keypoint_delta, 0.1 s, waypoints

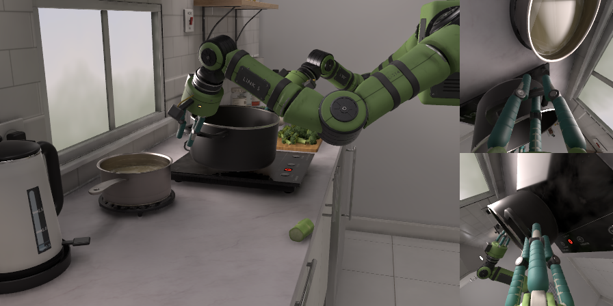R 109 256 1317, -68 60 -42, 36 77 53, 21. L -99 261 1079, -33 86 40, -94 -34 -4, 24. Camera 422, 0 27 96, 100 0 0

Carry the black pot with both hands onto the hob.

R498508565506516515491483493 L478505587521508501476492499
